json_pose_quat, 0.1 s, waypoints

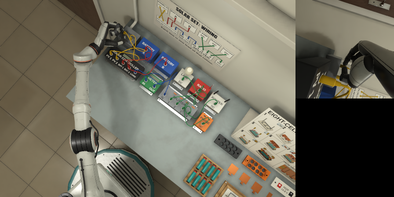R 765 578 78, 80 -48 -36, 53 85 6, 0, tips 23 52 155, 27 78 157, 10 64 89, -15 61 80, -32 59 73. Base. Camera 441 90 1404, 12 11 -99, 71 -70 1
{"arm": {"position": [0.765, 0.578, 0.078], "rotation": [0.551, 0.243, 0.787, -0.134], "gripper": 0.000, "thumb": [0.023, 0.052, 0.155], "index": [0.027, 0.078, 0.157], "middle": [0.010, 0.064, 0.089], "ring": [-0.015, 0.061, 0.080], "little": [-0.032, 0.059, 0.073]}, "base": [0.000, 0.000, 0.000]}

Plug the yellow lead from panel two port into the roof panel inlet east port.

{"arm": {"position": [0.765, 0.577, 0.077], "rotation": [0.551, 0.244, 0.787, -0.134], "gripper": 0.001, "thumb": [0.024, 0.051, 0.155], "index": [0.027, 0.080, 0.157], "little": [-0.030, 0.059, 0.073]}}
